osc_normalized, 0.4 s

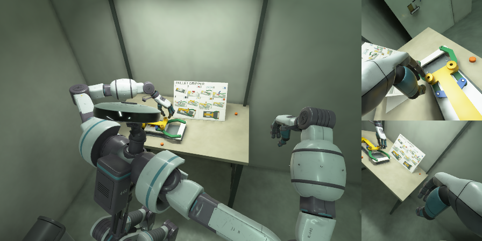R 528 -501 384, 0 1 -100, 81 59 0, 28, tips 22 33 153, 34 82 155, 9 82 154. L 626 282 103, 0 0 -100, -35 94 0, 24, tips 19 -41 151, 34 -85 154, 9 -85 155. Base. Camera -208 -525 1075, 58 46 -67, 58 -81 -6

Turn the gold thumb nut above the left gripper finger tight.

[0.000, 0.000, 0.000, 0.000, 0.000, 0.000, 0.52, 0.000, 0.000, 0.000, 0.000, 0.000, 0.000, 0.000, 0.000, 0.000, -0.130, -0.021, -0.001, 0.000, 0.000, 0.000, 0.44, 0.006, 0.033, 0.007, 0.001, 0.007, 0.004, 0.000, 0.000, 0.000, 0.000, 0.000, 0.000]
